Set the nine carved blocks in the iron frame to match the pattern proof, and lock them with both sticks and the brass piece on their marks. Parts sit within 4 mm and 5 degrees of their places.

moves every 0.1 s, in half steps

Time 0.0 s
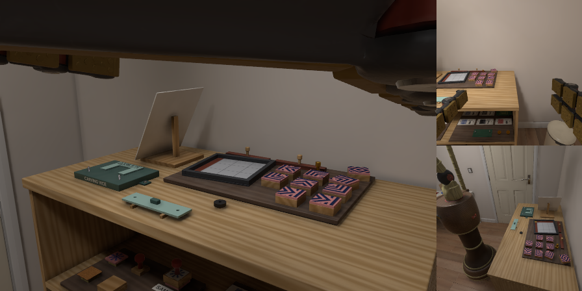C514 R501501287559517579580495441132e441390255

R498496501
B503500500
B511500500
R499498502 B520500500
B529500500
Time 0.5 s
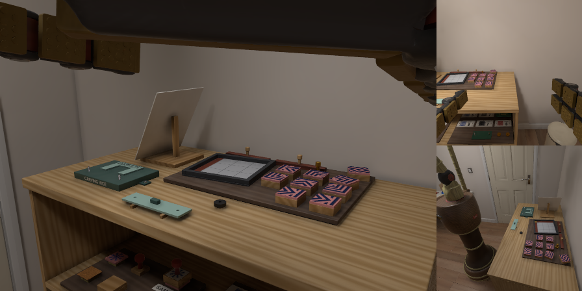C514 R505501291559516579580495441132e444390259

B537500500
B541500500
B542500500
B541500500
B536500500
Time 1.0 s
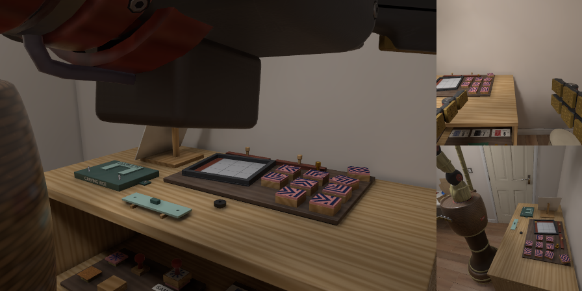C514 R521501307559517579580495441132e459390274

B529500500
B520500500
B509500500
hold
hold
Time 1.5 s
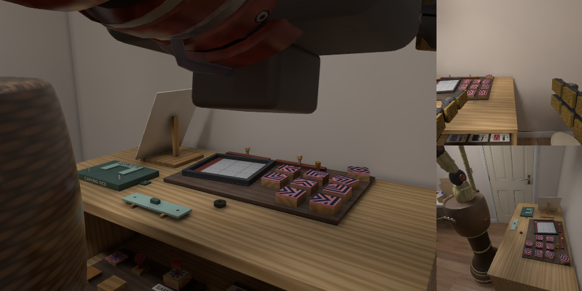C514 R525501312559516579580495441132e465390280

hold
hold
hold
hold
hold
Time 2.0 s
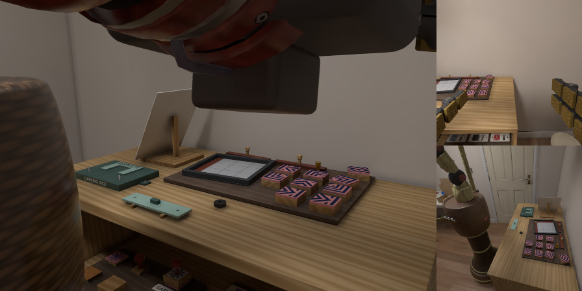C514 R526501312559517579580495441132e465390280

hold
R500496506498494501500
R504496516495488505460
R509496527490480506460
R513496535486472506460
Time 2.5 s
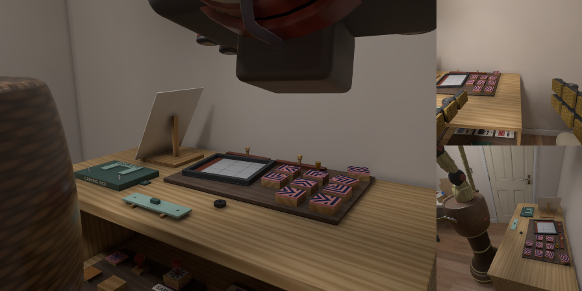C514 R527501316549523584587495450132e467388283

R516494540483468508500
R518494540483468508500
R516496540484468506460
R513496541484468506460
R515496542482468503460
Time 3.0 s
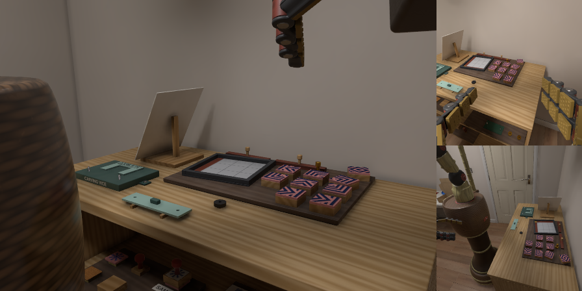C514 R532501327520539590598496480103e475384294

R515496542481468503460
R515496542481468501462
R513498543483468501500
R513498543484468500500
R513498541482470497500
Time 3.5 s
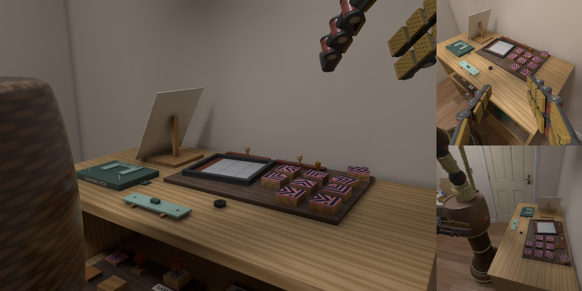C514 R536501338495553585600497508062e482382306

R515498544482470497500
R512500545482468497500
R512500545483468495500
R512500545483468493500
R512500545484468491500
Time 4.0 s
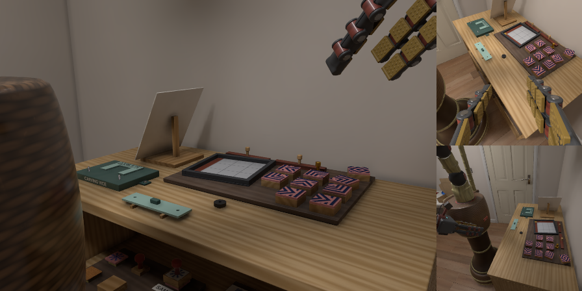C514 R541502351472568568591497541061e488381319

R512502545484468491500
R512502545484468491500
R510502544486468490500
R510502546487468488500
R510502544487468488500
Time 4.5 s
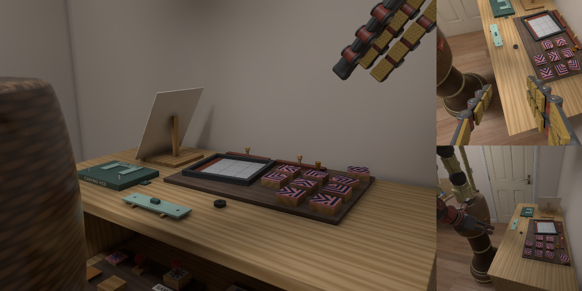C514 R545503362461578549576497565061e492382333

R510504546487468488500
R510506546487468486500
R508506546490468485500
R508504546490468485500
R508506544490468485500
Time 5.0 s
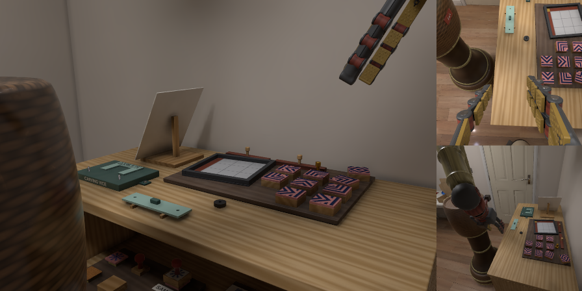C514 R549506376460588525550498587061e492382346

R508508544492468483500
R508506546495468482500
R508506546495468482500
R506506545495468482500
R505508543495468482500
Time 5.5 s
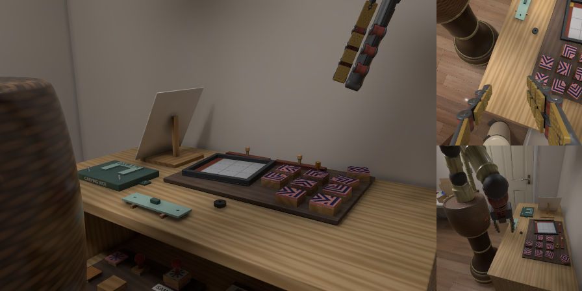C514 R552509388470595508521498598061e490383357

R506510543497468482500
R506510543497468481500
R506512543499468481500
R505510543501468482500
R505512541501468482500
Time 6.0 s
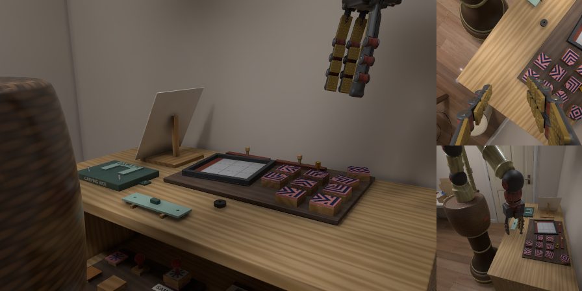C514 R554513400485599500490499600061e487382366

R505510541502468480500
R507512541503468480500
R507512541505468481500
R505514541507468483500
R506514539507468483500
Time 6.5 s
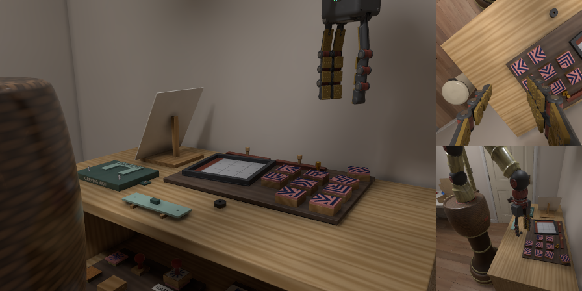C514 R557517411502600502461499592061e483382371

R506514537507468483500
R508514540509468482500
R508514540511468482500
R508516538511468484500
R509516536512468487500
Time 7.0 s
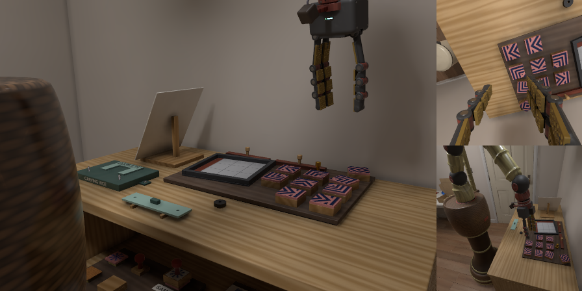C514 R559522421514598511437500578061e482384374

R509518536514468487500
R509516536514470487500
R508516531514472487500
R508510523511478491500
R504506514506486493500
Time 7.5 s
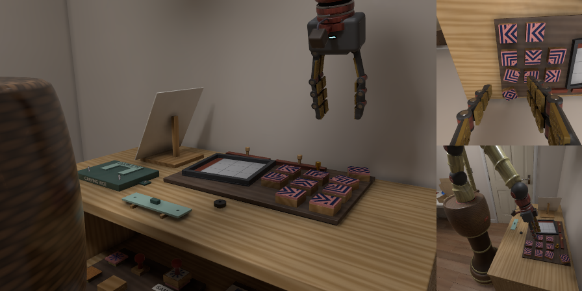C514 R562528430519594527418500558061e484388375

hold
hold
R496496499502500501500
hold
hold
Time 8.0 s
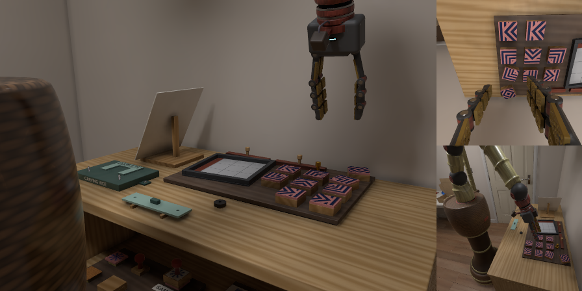C514 R562528431519594528417500556061e484389375

hold
hold
R496494499
hold
R496494499
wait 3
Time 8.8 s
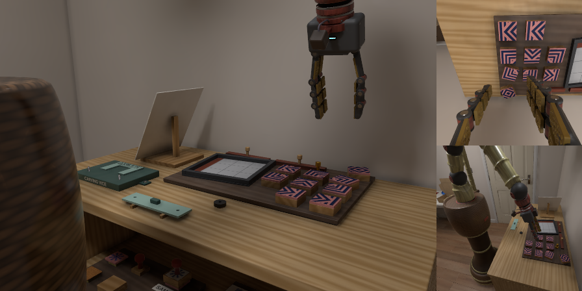C514 R562528431519594528417500556061e484388375

R498500499
R498508499e509518507
R496522499e509532507
R496536499e509542507
R498540499e510546507
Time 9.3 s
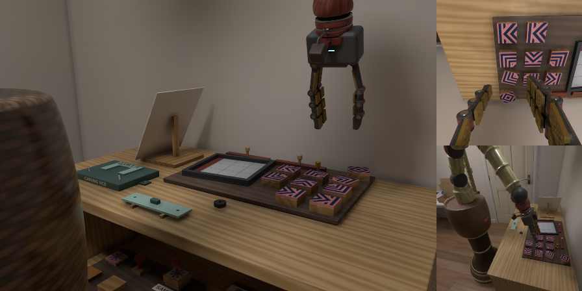C514 R562534431519594528417500556061e484393375

R499534498e509542507
R499528498e507538504
R497524497e505536504
R496526499e505538505
R496528499e507540506
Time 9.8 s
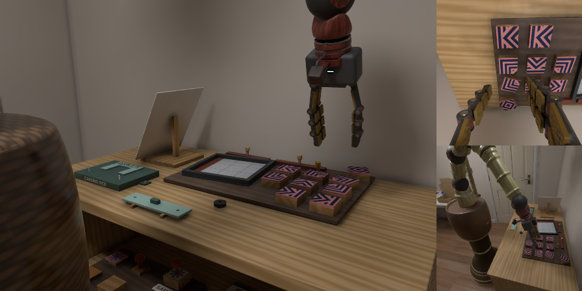C514 R562543431519594528417500556061e485402375

R498528499e507538506
R498524499e507536506
R498522499e505534504
R498524499e505536504
R499526498e505540504
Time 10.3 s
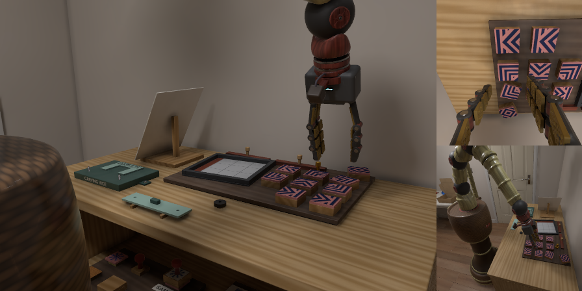C514 R562551431519594528417500556061e484410375

R499532498e507542506
R498530499e507540506
R498526499e507538506
R496526499e505536505
R496522499e503534503
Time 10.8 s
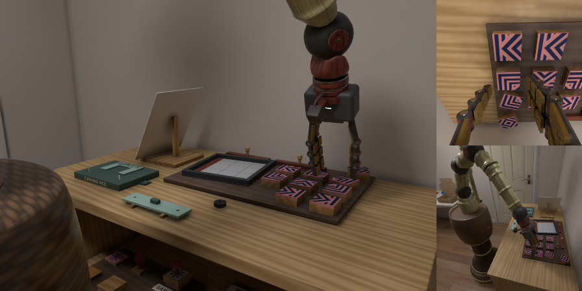C514 R562559431519594528417500556061e484419375

Re501526502
hold
hold
hold
hold
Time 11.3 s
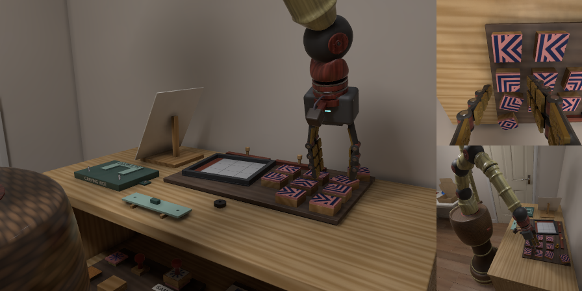C514 R562560431519594528417500556061e484421375

R505516505502502499500
R511532511502504499500
R509538511
R507532510501502498500
R503522505
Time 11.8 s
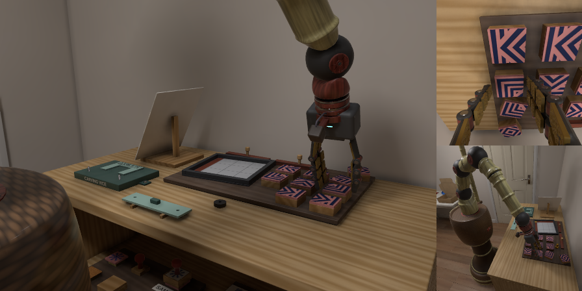C514 R565569434520594529419500558061e487427378

R500512500501500498483
R500502500
hold
hold
hold
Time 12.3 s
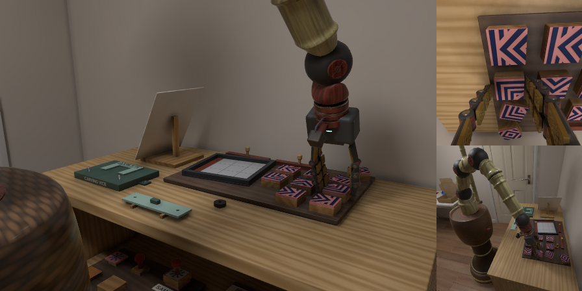C514 R565570434521593529419500558053e488428378

hold
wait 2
R498496499500500500494
hold
hold
R496474499
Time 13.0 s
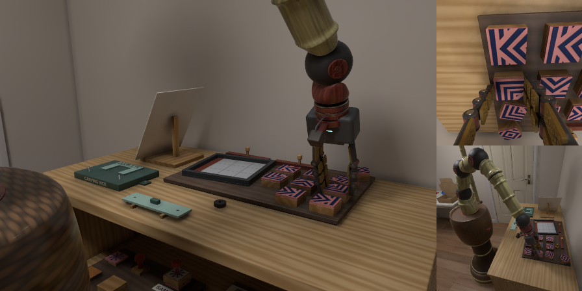C514 R565570434521593529419500558049e488428378

R495452503502498501500
R487448517500486500500
R475464530499472502500
R472476540500466500500
R474482542500464500500
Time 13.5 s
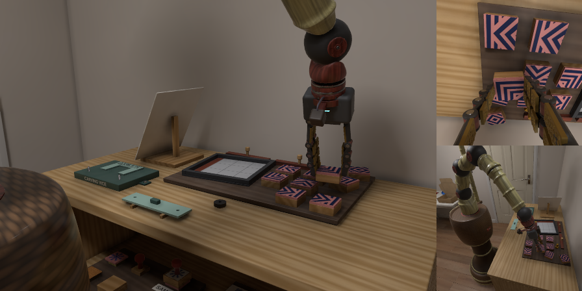C514 R561560440516593532410500543049e485424378

R471488544500462500500
R472490542502462501500
R470490541502464501500
R470490541500464500500
R471492544500464500500
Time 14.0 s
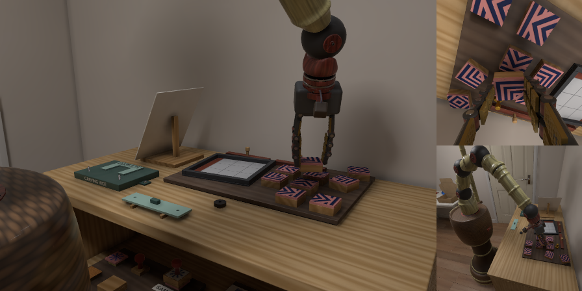C514 R554558452504594535400500510049e484426382

R473496544502464501500
R471496544502462501500
R472494542500462500500
R472494542500464500500
R471496544502464501500
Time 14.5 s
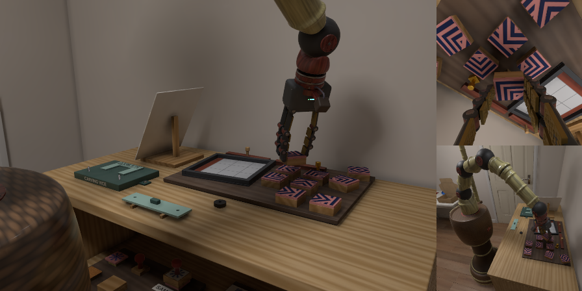C514 R546558464491594534403500475049e485431389

R471498544502464501500
R473498544500464500500
R471498544500464500500
R472500542502464501500
R471500544502464501500
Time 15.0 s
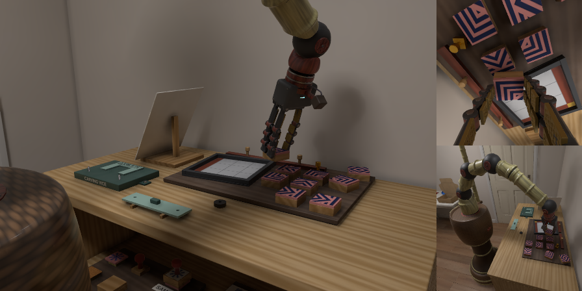C514 R539558477480593529417499444049e486438397

R471502544500462500500
R471504544500462500500
R472504542502464499500
R472506542502466499500
R473508538502468501500
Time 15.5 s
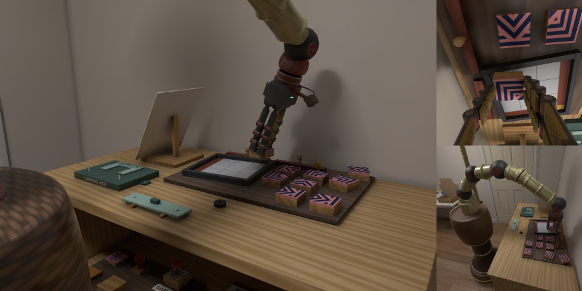C514 R532560489471594521441500419049e485447407

R480514526502476501500
R490516512502486501500
R498508501502494501500
R499500498
hold
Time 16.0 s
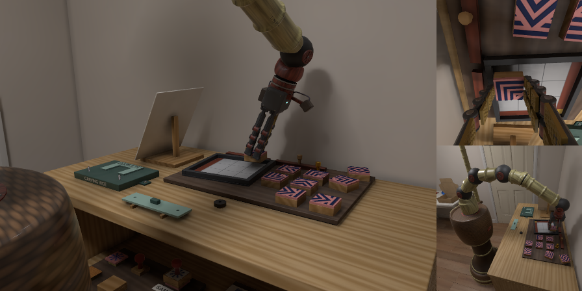C514 R529564493468593517452500412049e486453411

hold
hold
hold
R503496497
R504494495
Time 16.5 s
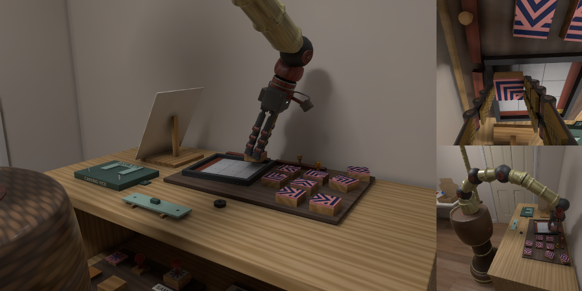C514 R529564493469593517452500412049e486453411

hold
hold
hold
R501498498
R504502499
R507504498
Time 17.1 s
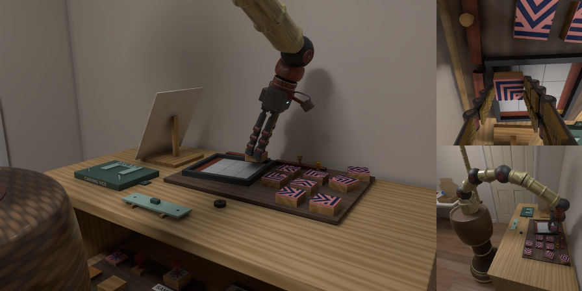C514 R530564493469593517452500412049e486454411

R503506497
R499508496
R499506496
R501506496
R503506497
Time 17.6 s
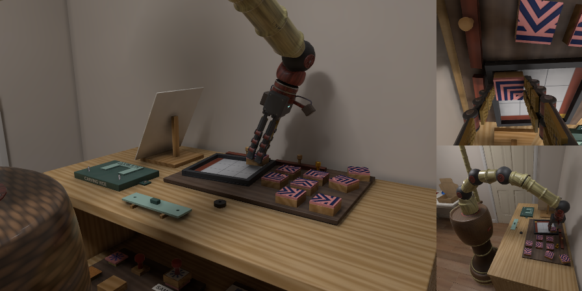C514 R530567493469593517452500412049e487456412

R503506497
R502504499
R502504499500500500511
hold
R499500496
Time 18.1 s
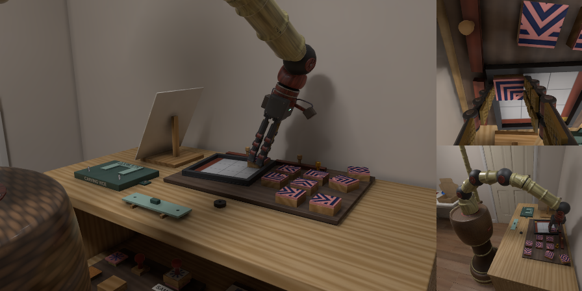C514 R531569494468593517452500412049e488458412

hold
hold
hold
hold
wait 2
R502474492
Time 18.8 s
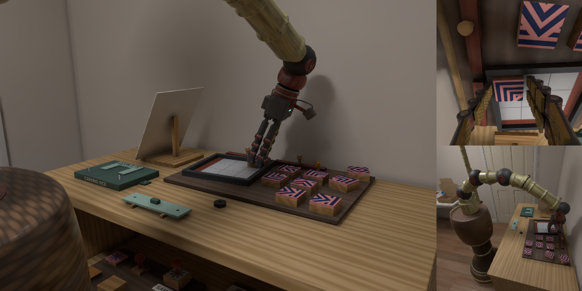C514 R531569493468593517452500412060e488458412

R504454485500502500500
R509452467500514500500
R510468449500528500500
R515476440500536500500
R517480440498538499500
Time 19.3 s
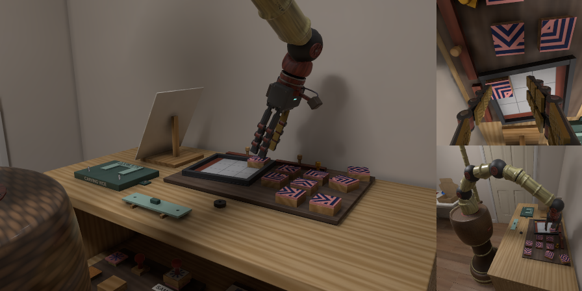C514 R534560484472593523437500422060e486445404

R517486438498536499500
R517488440498536499500
R517488440500536500500
R515488440500536500500
R515490438498536499500
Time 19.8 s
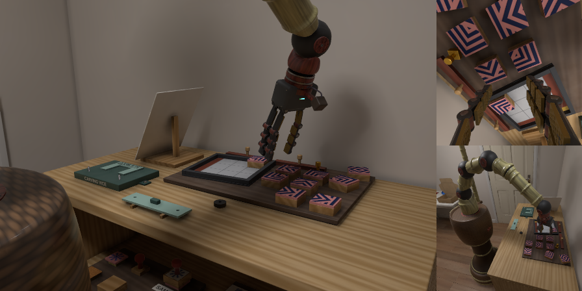C514 R539558467483594531413500451060e484433392

R515492438498536499500
R515494440498536499500
R515494440498536499500
R515494440498536499500
R515494440498536499500
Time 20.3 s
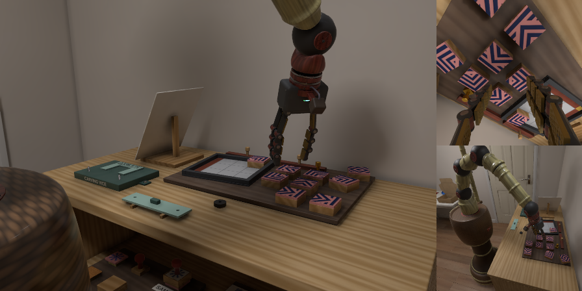C514 R543557453493594534402500480060e481425383

R515494440498536499500
R514496442499536502500
R516496442499536502500
R514498442498536499500
R514498442498536499500
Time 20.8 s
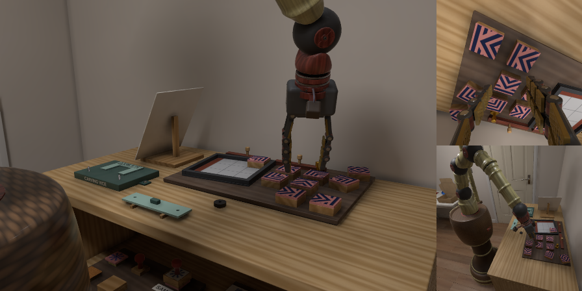C514 R548557435506594533402500518060e479419374

R514498442498536499500
R516498442498536499500
R514500442498536499500
R514502444498536499500
R513506447498534499500
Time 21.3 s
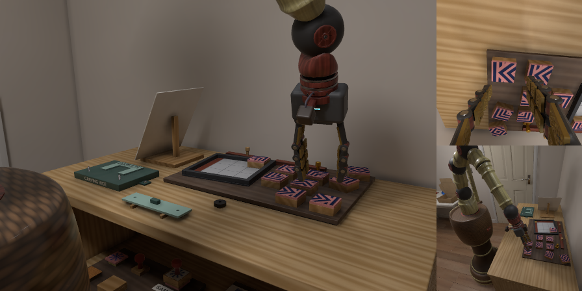C514 R552558420516594529413500550060e478416368

R510512465500524500500
R507514483500514500500
R500510494
R499500498498502499500
R496496499
